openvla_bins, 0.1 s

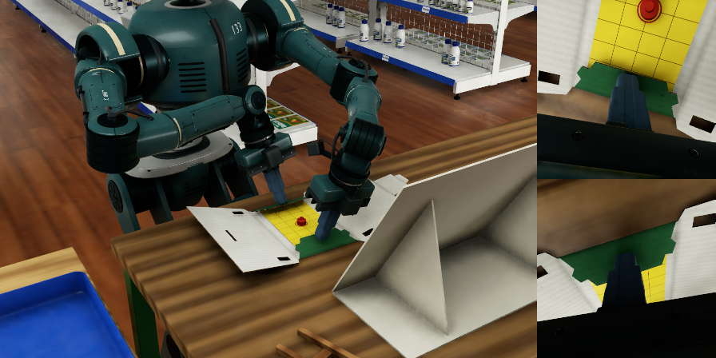R 24 37 1346, 32 89 31, 84 -42 34, 0. L 100 97 1221, -28 79 55, 85 -6 52, 0. Base. Camera 665, -2 -89 -45

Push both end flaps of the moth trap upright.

127 124 129 130 127 130 0 128 126 125 125 128 128 0 128 128 128
